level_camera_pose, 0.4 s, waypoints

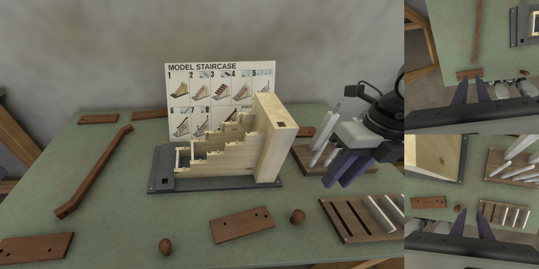R 318 370 245, -1 100 0, 100 1 6, 30. L -404 283 204, 1 100 0, 100 -1 8, 22. Base. Head -5 42. Camera 1236, 0 67 74, 100 0 0
R580593311499600500600501506030 L399571301501600500600499508022 B500500500 E500500

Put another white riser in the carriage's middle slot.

R616607306500600500600500506030 L399571301500600500600500508022
